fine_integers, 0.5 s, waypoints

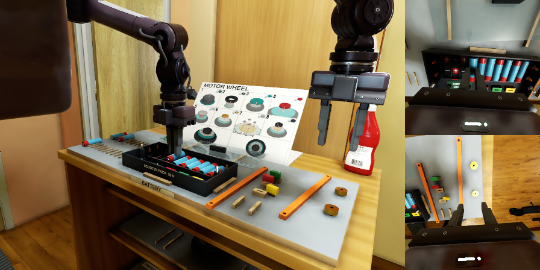R 474 -350 157, 0 0 -100, 0 -100 0, 40. L 460 31 58, 0 -5 -100, 1 -100 5, 10. Base. Camera -24 -410 280, 78 57 -26, 59 -80 3
47362,-34983,15743,-31414,-19,-54,4022,46039,3111,5773,30957,99,-16,1034,0,0,0

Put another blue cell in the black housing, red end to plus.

47360,-35046,15710,-31403,-16,-51,4022,46039,3032,5643,31493,94,-59,1004,-14,-1,2
